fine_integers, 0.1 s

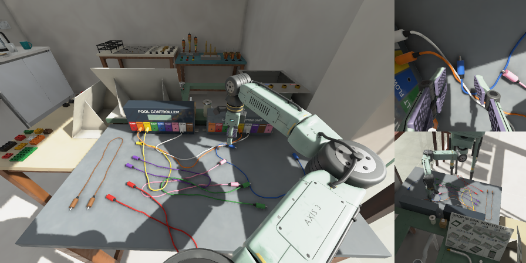R 760 -139 64, -1 -3 -100, -95 32 0, 46. Base. Camera 241 2 517, 77 2 -63, 2 -100 0
76035,-13877,6353,18167,-25310,380,4569,0,0,0

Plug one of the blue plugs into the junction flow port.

75466,-15291,6252,18418,-25193,272,2068,0,-1,0
